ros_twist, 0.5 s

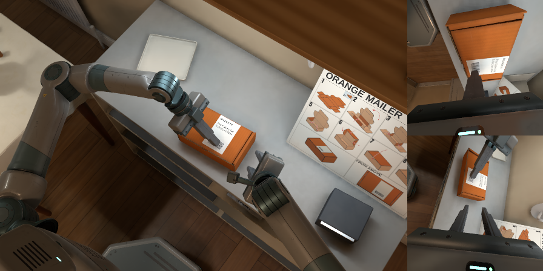R 592 -164 169, 43 42 -80, 87 5 50, 40. L 600 -8 90, 4 -57 -82, 100 7 0, 0. Base. Camera 263 -349 1263, 26 30 -92, 60 -80 -9

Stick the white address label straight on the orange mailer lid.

right_twist: {linear: {x: -0.001, y: 0.000, z: 0.001}, angular: {x: 0.00, y: 0.00, z: 0.00}}
right_gripper: {position: 0.040}
left_twist: {linear: {x: -0.024, y: 0.160, z: 0.090}, angular: {x: 0.00, y: 0.00, z: 0.01}}
left_gripper: {position: 0.040}
cmd_vel: {linear: {x: 0.000, y: 0.000}, angular: {z: 0.000}}
